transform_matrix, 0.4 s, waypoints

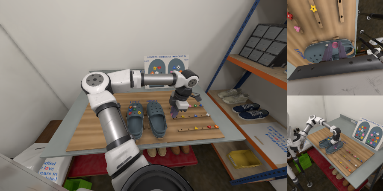R 628 -30 128, -10 8 -99, -92 -40 6, 19. Base. Camera 250 26 570, 71 23 -66, 31 -95 0
matrix: 0.388 -0.916 -0.099 0.628 -0.915 -0.395 0.076 -0.030 -0.109 0.061 -0.992 0.128; gripper: 0.019
base: 0.000 0.000 0.000

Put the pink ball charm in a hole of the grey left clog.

matrix: 0.376 -0.901 -0.217 0.633 -0.894 -0.414 0.171 0.120 -0.244 0.130 -0.961 0.145; gripper: 0.000
